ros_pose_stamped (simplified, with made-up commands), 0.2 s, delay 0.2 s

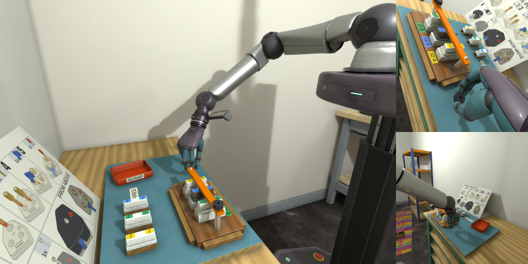R 525 -126 820, -1 0 -100, 59 81 -1, 17, tips 15 31 124, 24 63 125, 6 64 125, -10 43 56, -22 42 51. Camera 566 554 1180, -8 -94 -33, -100 8 -1
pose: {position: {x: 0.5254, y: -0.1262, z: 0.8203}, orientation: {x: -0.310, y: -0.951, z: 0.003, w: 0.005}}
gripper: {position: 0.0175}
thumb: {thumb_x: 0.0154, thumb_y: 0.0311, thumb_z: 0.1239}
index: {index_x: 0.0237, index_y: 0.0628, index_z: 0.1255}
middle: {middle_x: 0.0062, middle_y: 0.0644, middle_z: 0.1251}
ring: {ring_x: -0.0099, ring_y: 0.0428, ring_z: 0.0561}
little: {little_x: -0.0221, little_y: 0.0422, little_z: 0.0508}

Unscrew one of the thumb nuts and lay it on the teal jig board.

pose: {position: {x: 0.5245, y: -0.1294, z: 0.7950}, orientation: {x: -0.455, y: -0.891, z: 0.000, w: 0.001}}
gripper: {position: 0.0022}
thumb: {thumb_x: 0.0157, thumb_y: 0.0417, thumb_z: 0.1209}
index: {index_x: 0.0227, index_y: 0.0570, index_z: 0.1238}
middle: {middle_x: 0.0060, middle_y: 0.0589, middle_z: 0.1231}
ring: {ring_x: -0.0101, ring_y: 0.0427, ring_z: 0.0560}
little: {little_x: -0.0216, little_y: 0.0418, little_z: 0.0511}
